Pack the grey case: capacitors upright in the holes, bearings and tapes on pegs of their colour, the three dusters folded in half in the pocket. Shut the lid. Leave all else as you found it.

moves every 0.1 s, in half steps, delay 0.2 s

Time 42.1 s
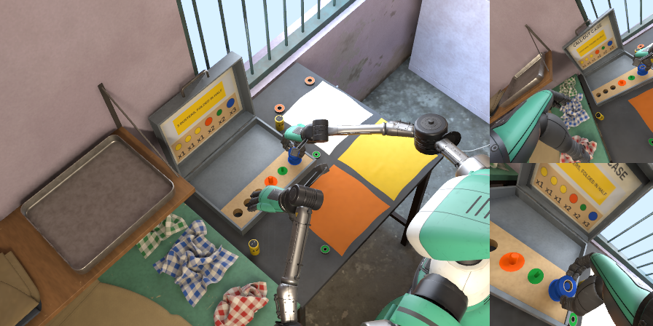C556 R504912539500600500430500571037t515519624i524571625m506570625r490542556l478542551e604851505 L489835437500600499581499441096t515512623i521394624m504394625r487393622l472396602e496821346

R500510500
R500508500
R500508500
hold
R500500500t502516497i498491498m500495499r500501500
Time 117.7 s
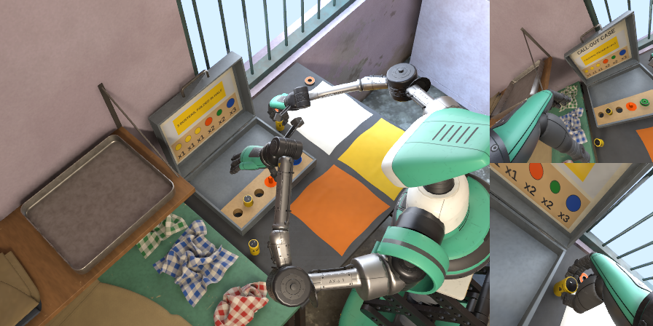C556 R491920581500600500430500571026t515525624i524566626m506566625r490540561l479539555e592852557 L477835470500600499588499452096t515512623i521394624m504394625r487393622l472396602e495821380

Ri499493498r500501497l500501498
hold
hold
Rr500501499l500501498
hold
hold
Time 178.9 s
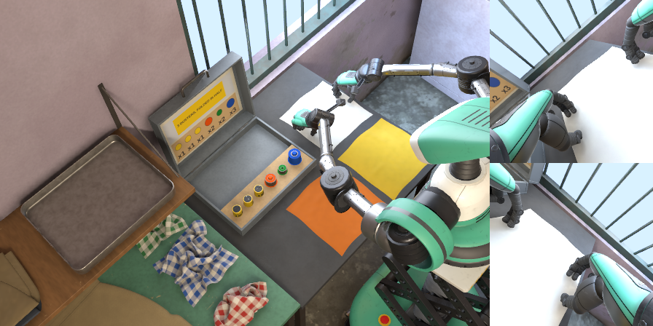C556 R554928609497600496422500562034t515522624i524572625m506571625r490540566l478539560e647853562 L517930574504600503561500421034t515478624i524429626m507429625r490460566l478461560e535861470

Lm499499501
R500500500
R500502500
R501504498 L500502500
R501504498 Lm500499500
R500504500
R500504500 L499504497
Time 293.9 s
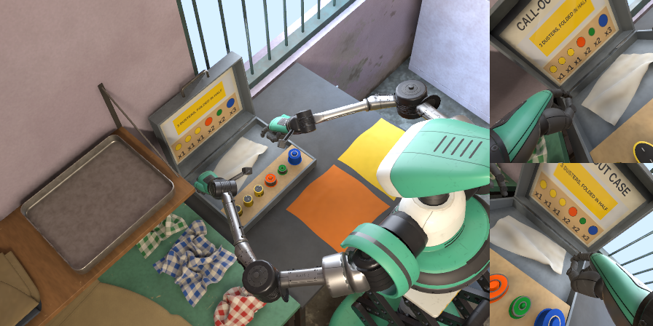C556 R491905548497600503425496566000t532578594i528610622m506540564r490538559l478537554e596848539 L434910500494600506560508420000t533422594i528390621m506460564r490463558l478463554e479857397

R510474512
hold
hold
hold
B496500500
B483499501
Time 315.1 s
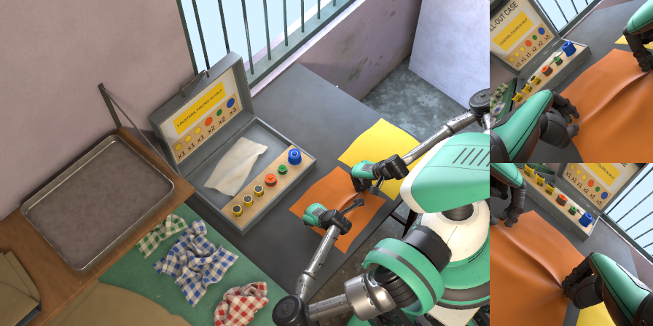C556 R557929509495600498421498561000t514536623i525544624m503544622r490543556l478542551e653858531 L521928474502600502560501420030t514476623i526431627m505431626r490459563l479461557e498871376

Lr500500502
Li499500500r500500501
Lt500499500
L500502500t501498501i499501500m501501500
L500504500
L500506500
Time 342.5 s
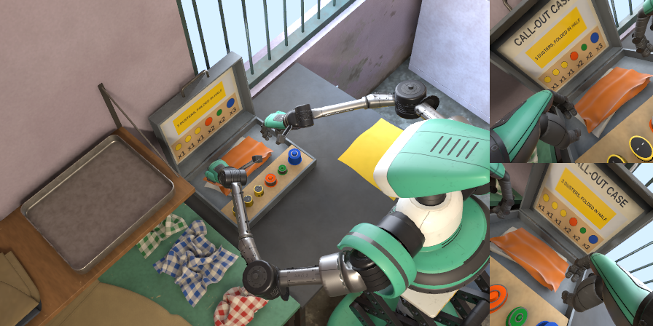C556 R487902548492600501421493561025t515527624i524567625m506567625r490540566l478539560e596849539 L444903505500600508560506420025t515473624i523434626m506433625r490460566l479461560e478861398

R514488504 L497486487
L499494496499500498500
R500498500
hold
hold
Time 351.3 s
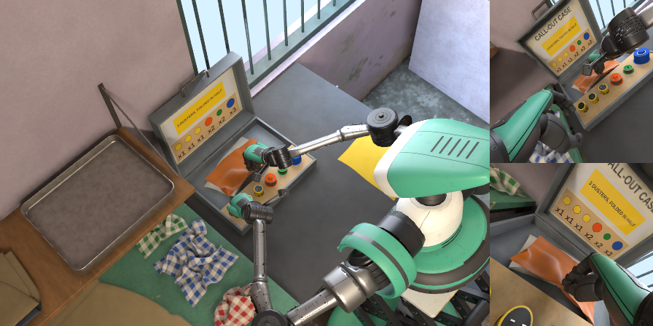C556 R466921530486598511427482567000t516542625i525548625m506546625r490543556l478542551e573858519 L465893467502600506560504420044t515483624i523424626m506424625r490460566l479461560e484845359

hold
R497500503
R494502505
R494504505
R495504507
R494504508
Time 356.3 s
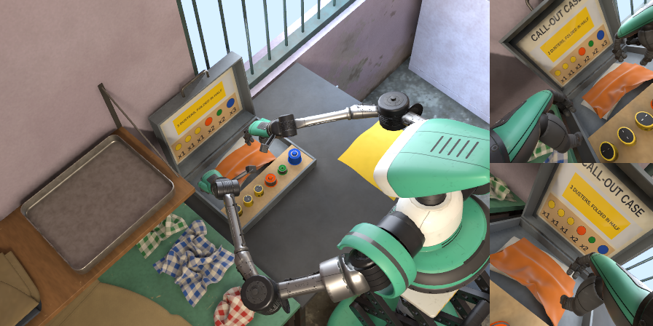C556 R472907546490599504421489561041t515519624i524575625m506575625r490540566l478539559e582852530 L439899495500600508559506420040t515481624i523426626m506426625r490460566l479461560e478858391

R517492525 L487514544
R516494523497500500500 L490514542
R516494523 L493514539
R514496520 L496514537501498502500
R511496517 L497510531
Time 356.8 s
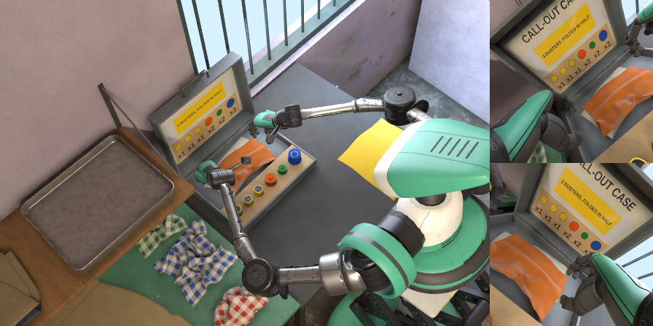C556 R477906552490599502421491560041t515519624i524575625m506575625r490540566l478539559e587851534 L436904507499600509559507420040t515481624i523426626m506426625r490460566l479461560e479861403

R508498509 L497506518501500502500
hold
L502498499501500502500
L502498499
hold
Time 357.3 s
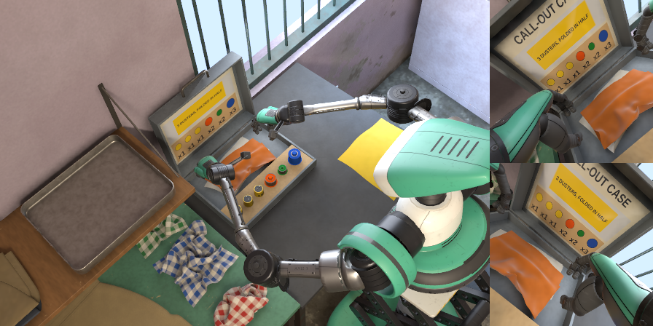C556 R479905554490599502421491560041t515519624i524575625m506575625r490540566l478539559e588851535 L435905511498600509559508420040t515481624i523426626m506426625r490460566l479461560e479861407

hold
Rt516508501i501511500m500504502r500500501
Rt540526493i502532496m500521503r500500517l500499506
Rt551547478i502554483m499555495r496527548l497508530
Rt537561461i502551477m498568479r493579546l487543544
Rt503563455i501536477m498552475r493598516l481574525
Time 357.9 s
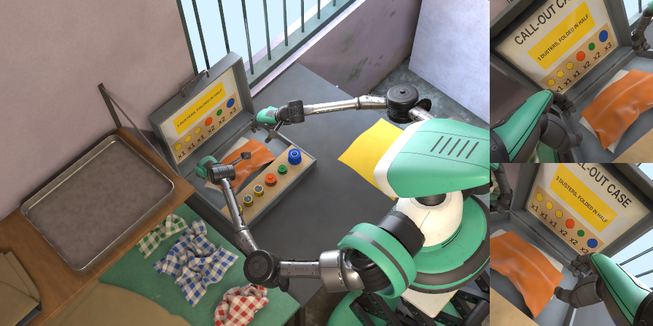C556 R479905554490599502421491560047t554542619i526606622m506599629r490541588l480538569e588851535 L435905511498600509559509420040t515481624i523426626m506426625r490460566l479461560e479861407

Rt491540469r496577484l483571498
Ri500505495m500504496r500525487l493535489
Rt494502500i500496504m500490508r500504497l499509494
Rt494494509i501486512m500448523r502472516l501494504
Rt489486516i502481515m500404499r505423507l507462512
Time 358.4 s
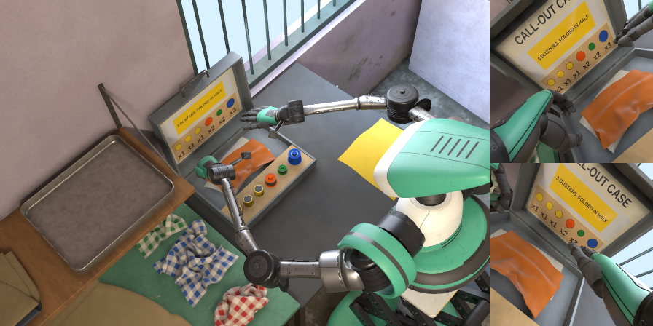C556 R479905554490599502421491560027t560602575i527641600m505647608r483637605l459614593e588851535 L435905511498600509559509420040t515481624i523426626m506426625r490460566l479461560e479861407

Rt481481517i502479514m501406457r507404467l516428490
Rt480486509i502485509m502444442r505432441l516433461
Rt484492503r502477449l517465454
Rt493495501i500493504l507494472
Rm500500493l500500491
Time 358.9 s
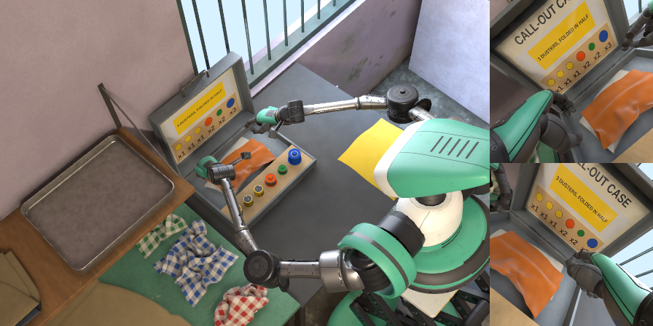C556 R479905554490599502421491560000t535582593i530615619m506540571r490537565l478537566e588851535 L435905511498600509559509420040t515481624i523426626m506426625r490460566l479461560e479861407

R502500499t500497502m500501495r500500498l500500497
R507508499500506497500t500498501r500500498l500500498
R512516498503514495500l500500498
R515522496505518496500t499499500
R516526495507520497500l500501498
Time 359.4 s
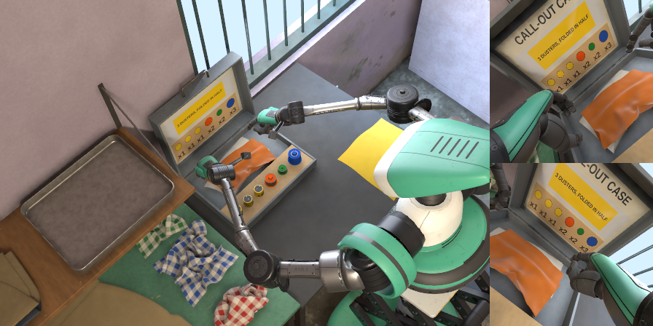C556 R480907554492600503424492564000t533579595i529610622m506540564r490537559l478537556e588851534 L435905511498600509559509420040t515481624i523426626m506426625r490460566l479461560e479861407

R517530496506524495500
R515532493506524495500
R515534493506520495500
R512534493505516496500
R512532493
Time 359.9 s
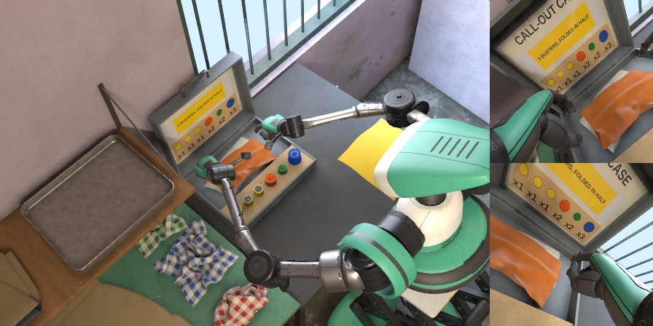C556 R484915553497599510438490578000t532578595i529610622m506541564r490537558l478538554e586854532 L435905511498600509559509420040t515481624i523426626m506426625r490460566l479461560e479861407

R512532493502502499500
R509528495
R506522495
R503512497
R502504499
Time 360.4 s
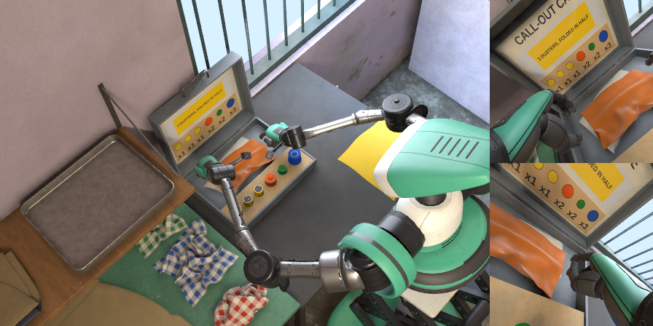C556 R487923552499599511440490580000t532578595i529610622m506541564r490537558l478538554e586857531 L435905511498600509559509420040t515481624i523426626m506426625r490460566l479461560e479861407

hold
hold
R500504500
R499512498
R500514497
R502514499
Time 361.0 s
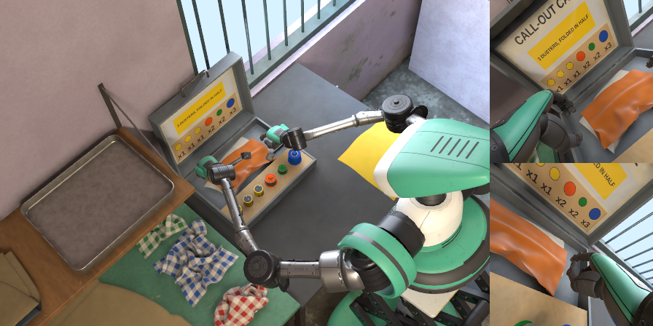C556 R487925551499599511440490580000t532578595i529610622m506541564r490537558l478538554e586858531 L435905511498600509559509420040t515481624i523426626m506426625r490460566l479461560e479861407

R500514500
R499512498
R499506498
hold
hold
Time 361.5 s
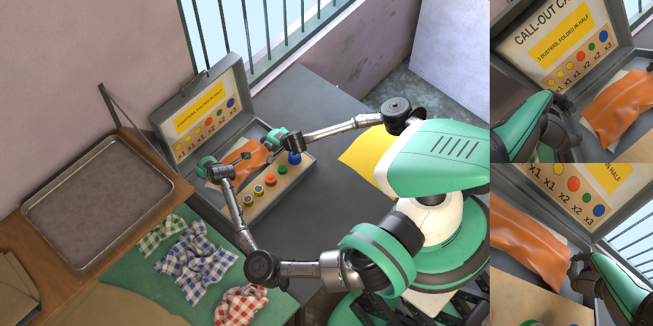C556 R487928551499599511440490580000t532578595i529610622m506541564r490537558l478538554e585860530 L435905511498600509559509420040t515481624i523426626m506426625r490460566l479461560e479861407

R502500499
R502502499
R500504500
R500504500
R500504500
R500504500
R500504500
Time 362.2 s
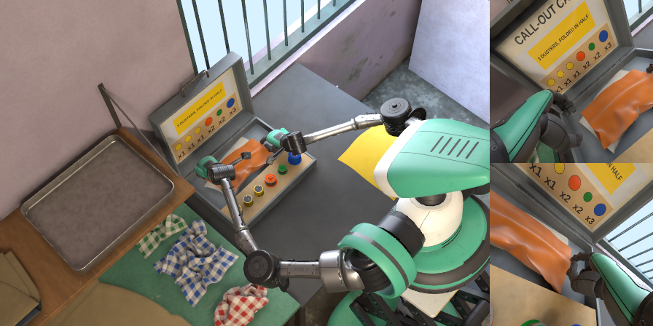C556 R487929551499599511440490580000t532578595i529610622m506541564r490537558l478538554e585860529 L435905511498600509559509420040t515481624i523426626m506426625r490460566l479461560e479861407

R500504500
R502506499
R502506499i500499500
R500498500
Ri500498500
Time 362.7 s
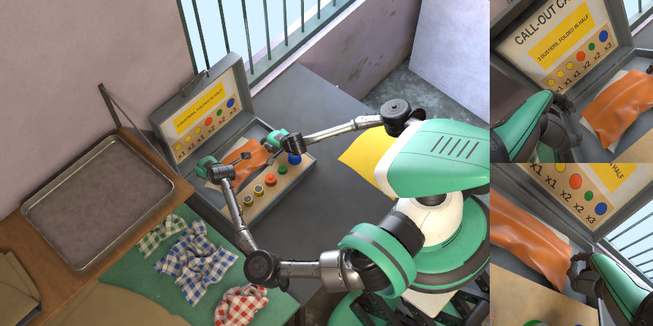C556 R487930551498599512440490580000t532578595i529611621m506541564r490537558l478538554e585861529 L435905511498600509559509420040t515481624i523426626m506426625r490460566l479461560e479861407

hold
R500500500
hold
hold
hold
R500502500
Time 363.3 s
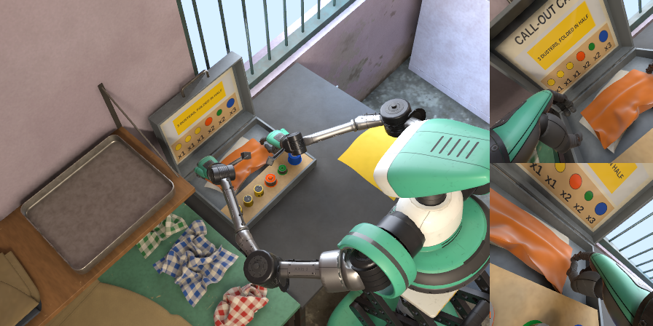C556 R487930551499599512440490580000t532578595i529610621m506541564r490537558l478538554e585860529 L435905511498600509559509420040t515481624i523426626m506426625r490460566l479461560e479861407

R501504502i500498501
R501506502
R501508502
hold
hold
R500506500
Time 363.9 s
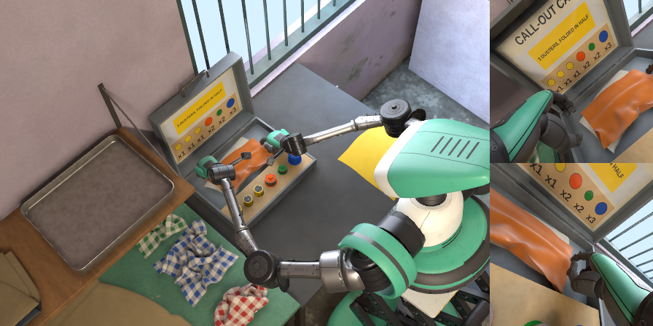C556 R487931551498599512440489580000t532578595i529610621m506541564r490537558l478538554e585861529 L435905511498600509559509420040t515481624i523426626m506426625r490460566l479461560e479861407

R500508500
Ri500498501
R501506502
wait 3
R503508503
R502508506
R503506507
R505506509
R505508509
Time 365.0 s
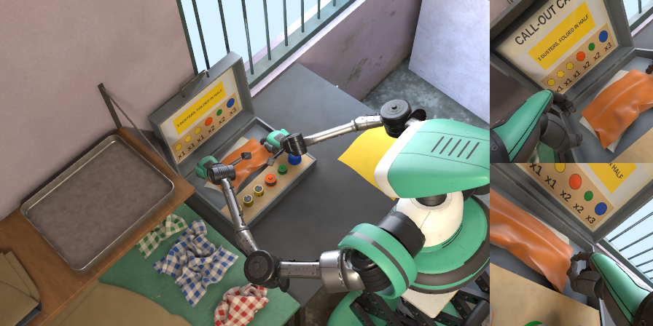C556 R486931552497599512440488579000t532578595i529609622m506541564r490537558l478538554e585861529 L435905511498600509559509420040t515481624i523426626m506426625r490460566l479461560e479861407

R506508511
R506506511i499500500
hold
R503506507i498500500
hold
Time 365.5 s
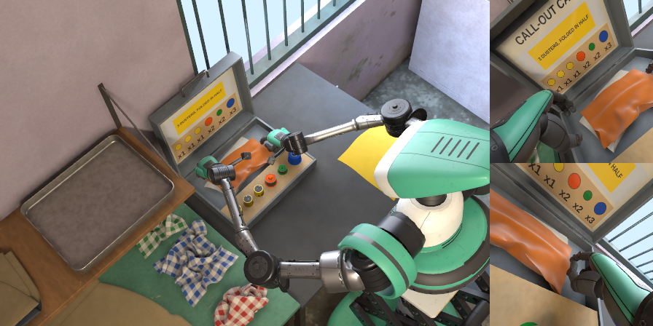C556 R487931553497599512440489579000t532578595i530609622m506541564r490537558l478538554e585861529 L435905511498600509559509420040t515481624i523426626m506426625r490460566l479461560e479861407

Ri497501500
hold
R504506505
R503506507i497500500
R506506511
R504506512
R503506510
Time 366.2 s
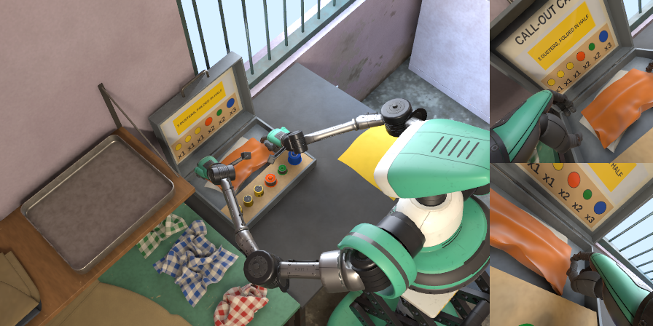C556 R487931554498599512440489579000t532578595i529610621m506541564r490537558l478538554e585861529 L435905511498600509559509420040t515481624i523426626m506426625r490460566l479461560e479861407

R502506512
R502506512i497500501
R500506510
R499506511
R499506511
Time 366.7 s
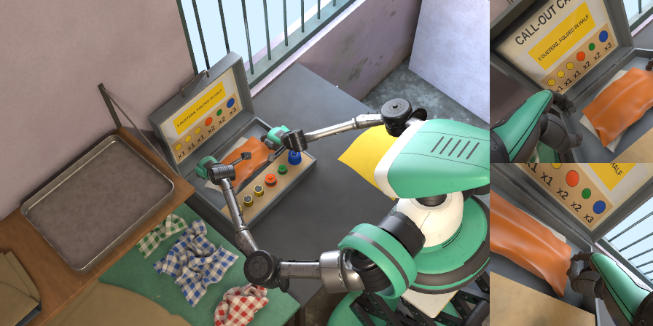C556 R487931555497599512440489579000t532578595i528609622m506541564r490537558l478538554e585860529 L435905511498600509559509420040t515481624i523426626m506426625r490460566l479461560e479861407

R499508511
R498506510i499502499
R499506508i500502499
hold
Ri501503499
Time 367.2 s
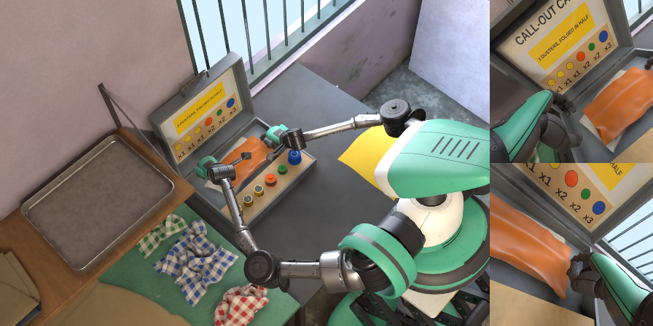C556 R486931557498599512440489579000t532578595i527608622m506541564r490537558l478538554e584860528 L435905511498600509559509420040t515481624i523426626m506426625r490460566l479461560e479861407

R501506504i501504498
Ri501505498
Ri501504498
hold
hold
Ri501502500
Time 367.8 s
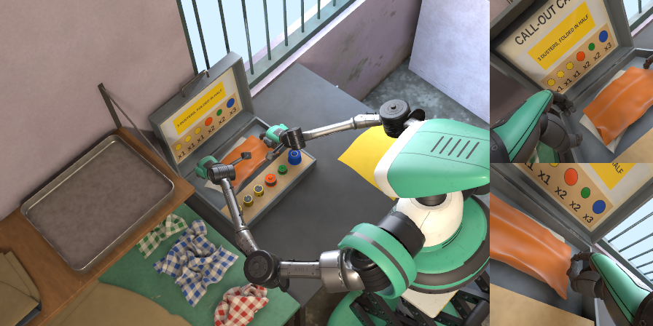C556 R486931557498599512440489580000t532578595i529611621m506541564r490537558l478538554e584860528 L435905511498600509559509420040t515481624i523426626m506426625r490460566l479461560e479861407

Ri501501500
R503498500
R504496499
R503494497497502497500i500499500
R503490497i500498501
R503488497i499498501
R503488500
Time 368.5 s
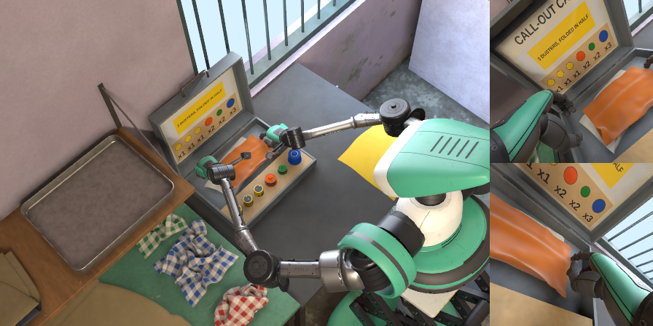C556 R487930557500599511441491580000t532578595i529611621m506541564r490537558l478538554e584860529 L435905511498600509559509420040t515481624i523426626m506426625r490460566l479461560e479861407

R501490502
R501490502
R501490502
R501492502
hold
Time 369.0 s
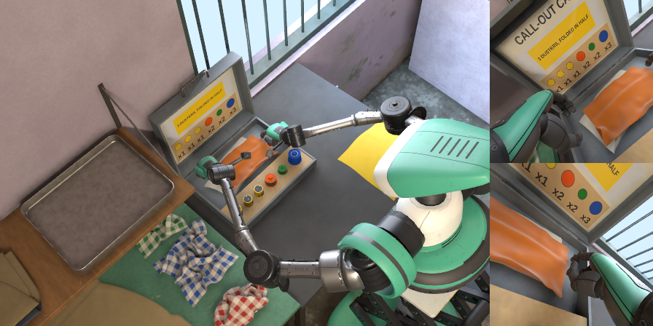C556 R487927557500599511441491580000t532578595i529610621m506541564r490537558l478538554e585858530 L435905511498600509559509420040t515481624i523426626m506426625r490460566l479461560e479861407

hold
hold
R500504500
R498508501
R497508503
R497508503
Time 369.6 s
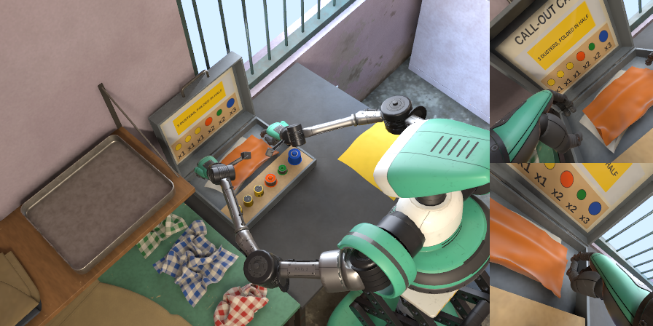C556 R487928557500599511441491580000t532578595i529610621m506541564r490537558l478538554e585859530 L435905511498600509559509420040t515481624i523426626m506426625r490460566l479461560e479861407

R497508503
R498508501
hold
R499502498
hold
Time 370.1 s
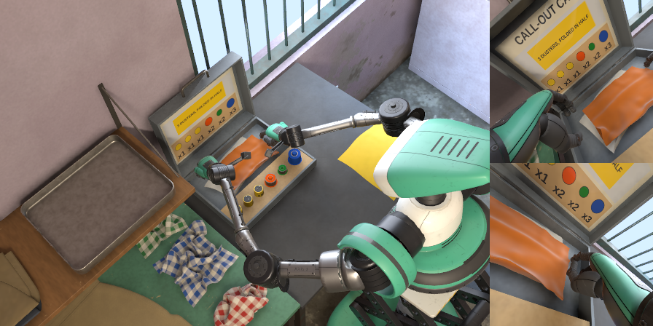C556 R486930558500599511441491580000t532578595i529610621m506541564r490537558l478538554e584859529 L435905511498600509559509420040t515481624i523426626m506426625r490460566l479461560e479861407

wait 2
R501502502
R501504502
R500504500
R502504499
R502506499
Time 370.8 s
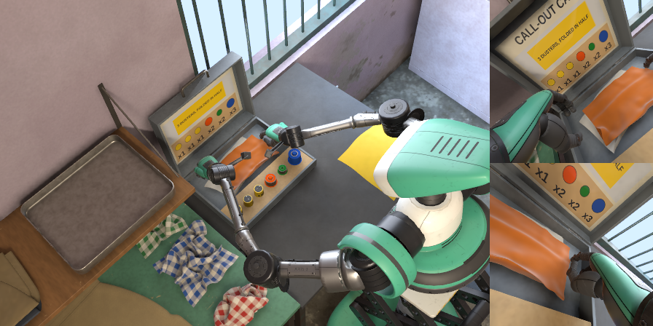C556 R486930558500599511441491580000t532578595i529610621m506541564r490537558l478538554e583860528 L435905511498600509559509420040t515481624i523426626m506426625r490460566l479461560e479861407

R500500500
Ri500498500
hold
Ri501498500
hold
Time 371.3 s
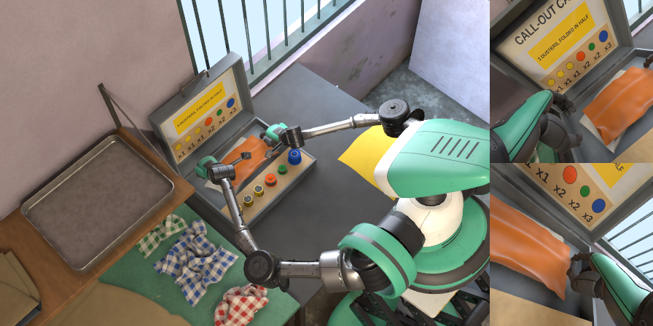C556 R486931558499599511441491580000t532578595i528610621m506541564r490537558l478538554e583860528 L435905511498600509559509420040t515481624i523426626m506426625r490460566l479461560e479861407

Ri501498501
hold
hold
R500504500
R500506500
R500508500i500498501
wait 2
